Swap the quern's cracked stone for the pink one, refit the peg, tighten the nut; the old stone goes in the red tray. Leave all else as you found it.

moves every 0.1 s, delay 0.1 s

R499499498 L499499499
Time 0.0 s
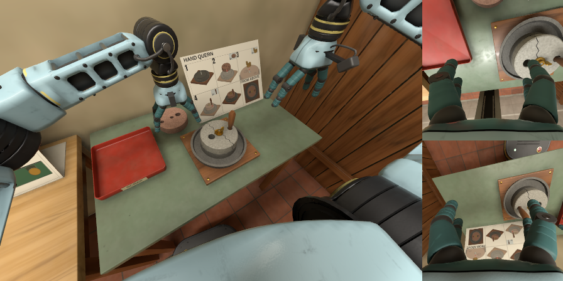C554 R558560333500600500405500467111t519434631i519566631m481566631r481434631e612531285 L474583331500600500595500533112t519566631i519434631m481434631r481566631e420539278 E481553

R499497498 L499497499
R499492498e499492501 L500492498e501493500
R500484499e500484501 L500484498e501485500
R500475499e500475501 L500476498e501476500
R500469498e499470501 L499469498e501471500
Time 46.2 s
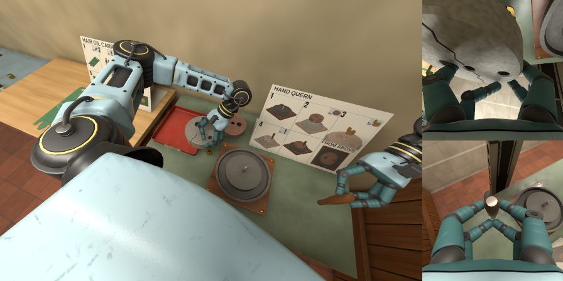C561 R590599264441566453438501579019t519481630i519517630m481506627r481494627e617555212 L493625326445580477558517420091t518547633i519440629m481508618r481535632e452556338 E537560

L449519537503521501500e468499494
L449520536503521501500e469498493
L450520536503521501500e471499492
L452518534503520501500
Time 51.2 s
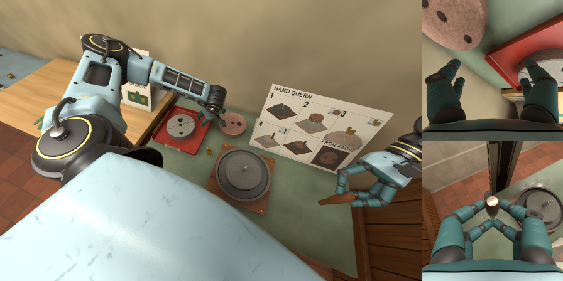C560 R590599264441566453438501579019t519482630i519518631m481506627r481494627e617555213 L504636363495589545413518454106t519561631i519439631m481439631r481561631e438553336 E537560

L547508512518550502500
L538506510515542500500
L526505506511531499500
L514503502507518499500
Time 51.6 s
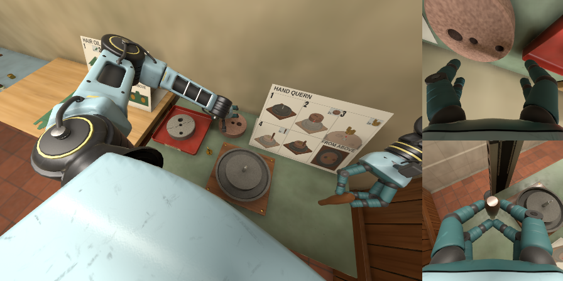C560 R590599264441566453438501579019t519482630i519518631m481506627r481494627e617555213 L521639368520579557402517511106t519561631i519439631m481439631r481561631e445554338 E537560

L506501500
L502500499
hold
hold
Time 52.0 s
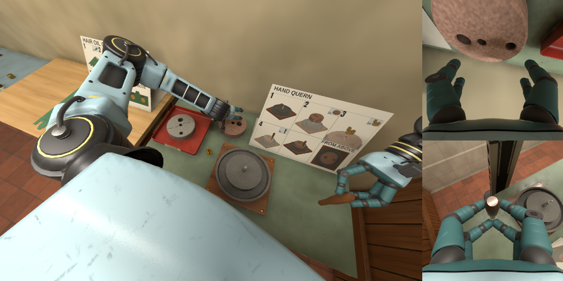C560 R590599264441566453438501579019t519482630i519518631m481506627r481494627e617555213 L525639369530576558405517527106t519561631i519439631m481439631r481561631e445555338 E537560

hold
L500506500500501499500
L501512500
L502518500500502499500
L501521499t500499500m500501500
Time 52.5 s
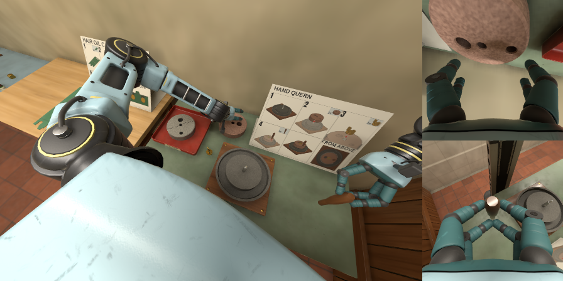C560 R590599264441566453438501579019t519482630i519518631m481506627r481494627e617555213 L525642369531576558405518528106t519561631i519439631m481439631r481561631e445556338 E537560

L500522499
L499522498i500502501m500502501r500497501
L499519499i500501500m500501500r500499500
Ri501480492 L500517499t500494500i500506500m500506500r500494500
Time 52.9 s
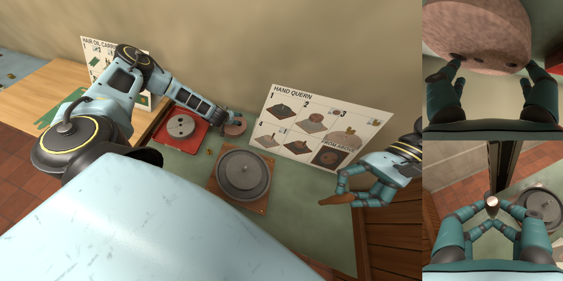C560 R590599264441566453438501579019t519482630i519518631m481506627r481494627e617555213 L526648369532575557406518529105t519560631i519439631m481440631r481561631e448560338 E537560

L502511498t500488500i500511500m500511500r500488500
L505505497t500491500i500512500m500511500r500488500
Lt500501501i500512500m500511500r500488500
Li500513500m500511499r500488500
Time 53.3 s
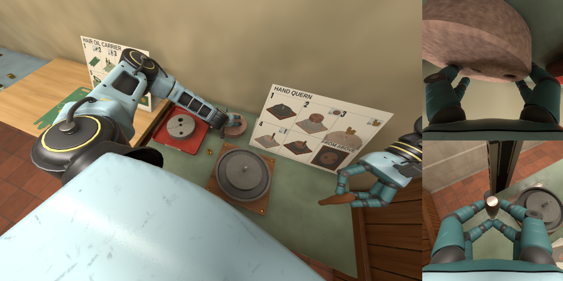C560 R590599264441566453438501579019t519482630i519518631m481506627r481494627e618555213 L526653369531575558406518528096t518558630i519446631m481450632r481550631e450562338 E537560

Lt500500501i500513500m500511499r500501500
Li500501501m500511500
Lt500498501m500512500
Lm500512500
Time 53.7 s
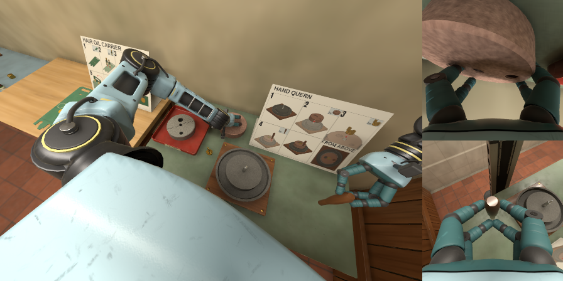C560 R590599264441566453438501579019t519482630i519518631m481506627r481494627e617555213 L527653369531576557406518528097t518563630i519450631m481462631r481552631e450562338 E537560

Lm500512500r500499500
L501501498501500500500m500512500
Lm500512500
Lt500485503i500519501m500514496r500480501
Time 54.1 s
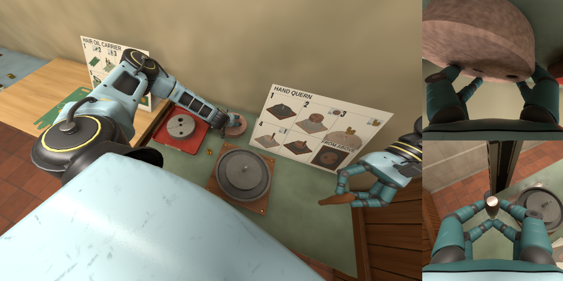C560 R590599264441566453438501579019t519482630i519518631m481506627r481494627e618555213 L527653369532575558406518528098t518563630i519448631m481475631r481552631e451562338 E537560

L501501498t500471503i500539496m500528487r500460496
Lt500460501i500552488m500537478r500445488
L501501498t500462501i500554487m500527485
L499500499t501466500i500554488r500454488
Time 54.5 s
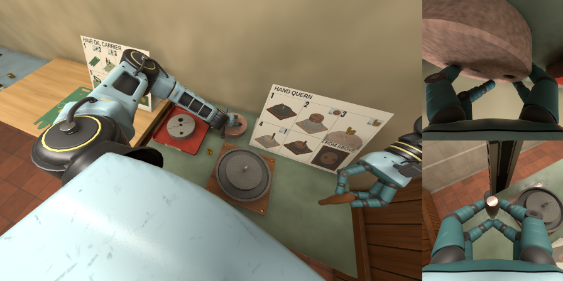C560 R590599264441566453438501579019t519482630i519518631m481506627r481494627e618555213 L526653369531575558406518528092t518555631i519447631m481503619r481543632e451562337 E537560

L495500501t501469500m500500502r500457488
L495500501m500496505
hold
Lm500498502
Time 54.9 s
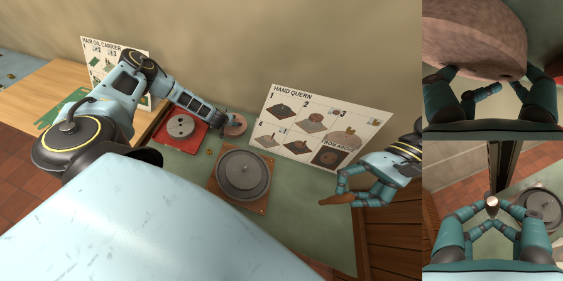C560 R590599264441566453438501579019t519482630i519518631m481506627r481494627e617555213 L525653370531576558405517528092t518551632i519443629m481508617r481539632e449562338 E537560

L498499500m500501500
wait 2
Rt500511497i501480491 L498496501496501499500
L498493501493501499500
L498488501493501498500
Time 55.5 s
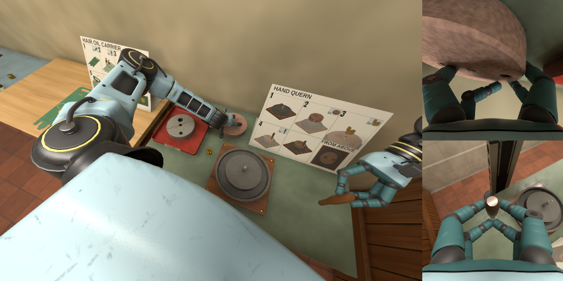C560 R590599264441566453438501579019t519482630i519518630m481506627r481494627e617555213 L524653370530576557405517527092t518549632i519441629m481508618r481537632e449562337 E537560

L499482501i500563489m500500499
Rt500512496i501481492 L500473500
L500466497499500498500
L498453493
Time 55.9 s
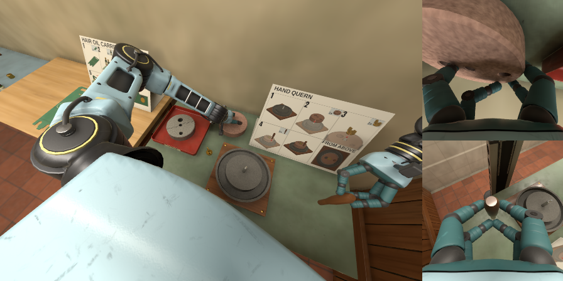C561 R590599263441566453438501579019t519481631i519517630m481506627r481494627e617555212 L524651370531579552406519527091t518549633i519441629m481509618r481537632e447558337 E537560

L498449490
L497453484499498498500
L495464478499496498500
L494474472499489498500e500492500
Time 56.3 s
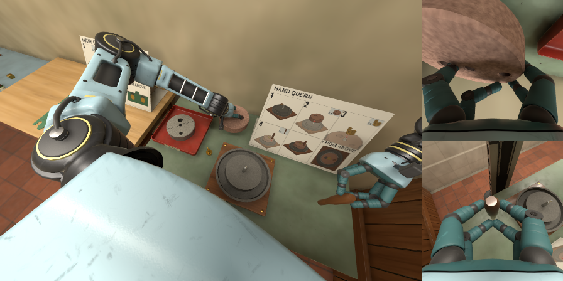C561 R590599264441566453438501579019t519481631i519517630m481506627r481494627e617555212 L523636368530579553405518527091t518549633i519441629m481509617r481537632e441552336 E537560

L494481469499481498500i500564489m500499501
L494485467499474498500
Ri501482492 L494486466499470498500
L494486466499469498500
